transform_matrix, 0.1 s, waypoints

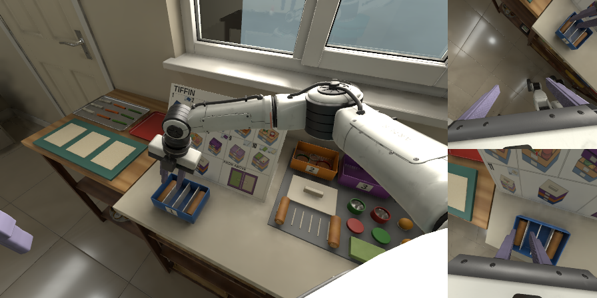R 560 -38 73, 18 19 -96, -63 -73 -27, 37. L 362 251 295, 0 0 -100, 0 -100 0, 128. Base. Head -24 44. Camera 145 -33 585, 66 -29 -70, -41 -91 0
right matrix: 0.754 -0.630 0.183 0.560 -0.656 -0.729 0.194 -0.038 0.011 -0.267 -0.964 0.073; gripper: 0.037
left matrix: 1.000 0.000 0.000 0.362 0.000 -1.000 0.000 0.251 0.000 0.000 -1.000 0.295; gripper: 0.128
base: 0.000 0.000 0.000
head: -0.418 0.769

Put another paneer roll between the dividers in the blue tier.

right matrix: 0.736 -0.673 0.074 0.486 -0.671 -0.711 0.209 -0.136 -0.088 -0.204 -0.975 0.094
left matrix: 1.000 0.000 0.001 0.362 0.000 -1.000 0.001 0.251 0.001 -0.001 -1.000 0.295
head: -0.416 0.768
